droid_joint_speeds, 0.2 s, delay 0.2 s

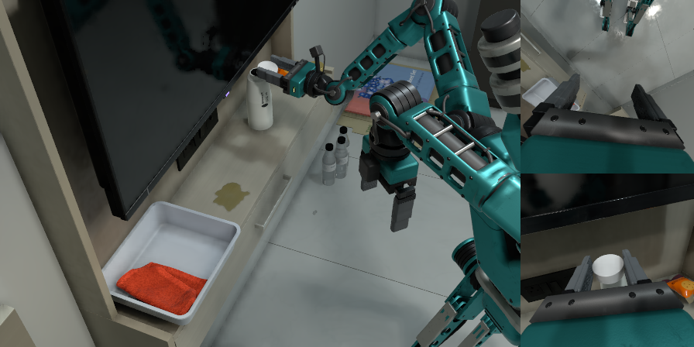R joints 32 122 -79 111 -25 -60 -31, 294 -734 1008, 58 -81 3, -81 -58 0, 54. L joints 137 2 -95 76 137 -98 76, 341 -64 1157, 0 0 -100, 0 100 0, 94. Torso joints 120. Camera 766 567 1946, -23 -69 -69, -93 36 -5

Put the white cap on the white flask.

[-0.01, -0.11, 0.06, -0.22, 0.00, 0.12, 0.00, 0.56, 0.00, 0.00, 0.00, 0.00, 0.00, 0.00, 0.00, 0.00, 0.000]
